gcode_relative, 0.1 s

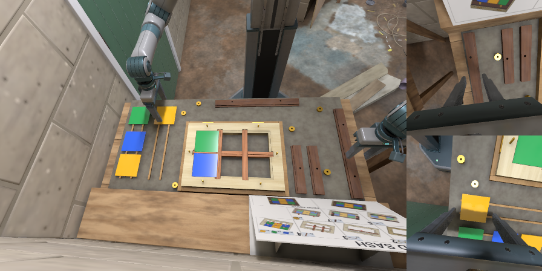R 353 -505 92, 0 0 -100, 100 -1 0, 110. L 562 270 92, 0 0 -100, -1 -100 0, 49. Base. Camera 880 -162 881, -44 -15 -89, -8 99 -13

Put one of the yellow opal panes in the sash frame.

T1 G91 G1 X0.3 Y0.4 Z-3.9
